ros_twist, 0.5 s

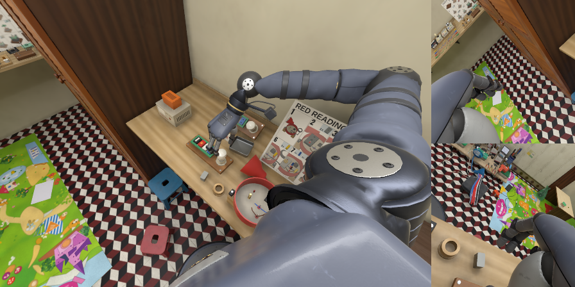R 375 -271 205, 0 0 -100, -5 100 0, 53, tips 15 13 124, 24 81 125, 6 81 126, -10 40 66, -21 40 59. L 472 186 514, 0 0 -100, -100 0 0, 96, tips 15 12 123, 21 -106 124, 4 -106 125, -13 -107 122, -28 -104 102. Base. Head -36 54. Camera 109 -43 696, 48 -35 -81, -59 -81 0

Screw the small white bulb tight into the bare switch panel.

finished: true
